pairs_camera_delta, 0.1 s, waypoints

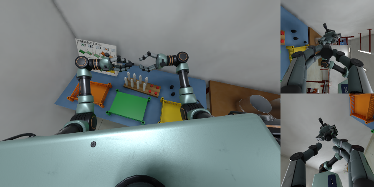R 9 -181 552, -99 10 -5, 3 70 71, 27, tips 0 -23 145, 12 22 146, -12 22 146. L -78 -173 548, 99 -5 12, 10 -34 -93, 23, tips 0 20 145, 12 -20 146, -12 -20 146. Base. Camera 827, 0 -45 -89

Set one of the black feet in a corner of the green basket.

R: position x=+4 y=+0 z=+0 rotation rx=-0.1 ry=+0.3 rz=+0.0 grip=-1 thumb thumb_x=+0 thumb_y=+0 thumb_z=+0 index index_x=+0 index_y=-1 index_z=+0 middle middle_x=+0 middle_y=+0 middle_z=+0 | L: position x=+0 y=+0 z=+0 grip=-15 thumb thumb_x=+0 thumb_y=-9 thumb_z=-3 index index_x=+0 index_y=+7 index_z=-3 middle middle_x=+0 middle_y=+7 middle_z=-3 | base forward=+0 left=+0 turn_left=+0.0
